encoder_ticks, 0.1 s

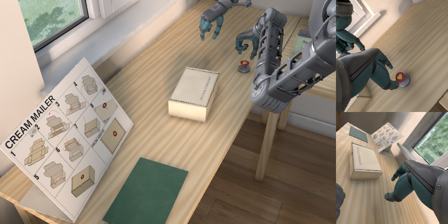R joints -15 81 -12 130 65 -26 1, 415 -249 152, 15 15 -98, 72 66 21, 28, tips 15 17 124, 15 76 125, 6 44 74, -10 41 66. L joints 27 -9 -86 97 -3 -86 55, 256 -251 84, 0 0 -100, -81 58 0, 28, tips 15 -17 124, 15 -76 125, 7 -44 74, -10 -40 66. Torso joints 371. Base. Camera 320 1049 873, 16 -74 -66, -98 -19 -2
1882,2967,1906,3526,2788,1749,2054,28,15,17,124,15,76,125,6,44,74,-10,41,66,2357,1945,1075,3155,2009,1075,2670,28,15,-17,124,15,-76,125,7,-44,74,-10,-40,66,371,0,0,2048

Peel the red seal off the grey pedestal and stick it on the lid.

1882,2967,1906,3526,2788,1748,2054,27,16,17,124,14,76,125,6,43,74,-10,41,66,2366,1945,1065,3147,2014,1082,2683,11,15,-28,124,15,-64,125,7,-44,74,-10,-40,66,370,0,0,2048
